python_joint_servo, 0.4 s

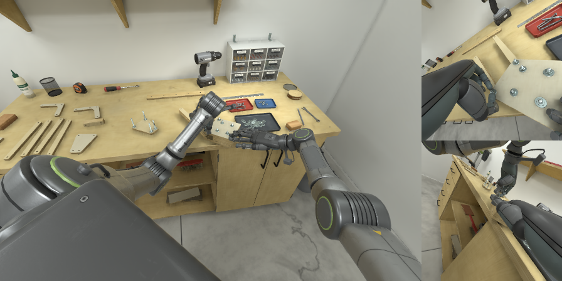R joints 64 -14 22 62 -67 -87, 682 243 910, -4 38 -92, -9 92 38, 28, tips 66 123 89, 30 164 123, 5 173 130, -20 166 123, -47 145 104. L joints 27 26 103 -8 -112 58, 646 468 960, 0 0 -100, -47 -89 0, 3, tips 20 -40 128, 21 -71 130, 8 -52 88, -12 -47 78, -25 -46 71. Torso joints 812. Camera 123 51 1545, 58 42 -70, 59 -81 0
right.servo_j([1.116, -0.247, 0.387, 1.090, -1.164, -1.516])
right.gripper.move(0.028)
right.move_thumb(0.066, 0.123, 0.089)
right.move_index(0.030, 0.164, 0.123)
right.move_middle(0.005, 0.173, 0.130)
right.move_ring(-0.020, 0.166, 0.123)
right.move_little(-0.047, 0.145, 0.104)
left.servo_j([0.472, 0.448, 1.796, -0.146, -1.956, 1.010])
left.gripper.move(0.003)
left.move_thumb(0.020, -0.040, 0.128)
left.move_index(0.021, -0.071, 0.130)
left.move_middle(0.008, -0.052, 0.088)
left.move_ring(-0.012, -0.047, 0.078)
left.move_little(-0.025, -0.046, 0.071)
torso.move(0.812)

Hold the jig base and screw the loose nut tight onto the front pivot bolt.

right.servo_j([1.129, -0.251, 0.366, 1.072, -1.158, -1.509])
right.gripper.move(0.013)
right.move_index(0.030, 0.165, 0.122)
right.move_middle(0.007, 0.162, 0.139)
right.move_ring(-0.019, 0.166, 0.123)
left.servo_j([0.448, 0.481, 1.819, -0.060, -1.893, 0.932])
left.gripper.move(0.000)
left.move_index(0.022, -0.066, 0.130)
left.move_middle(0.008, -0.052, 0.087)
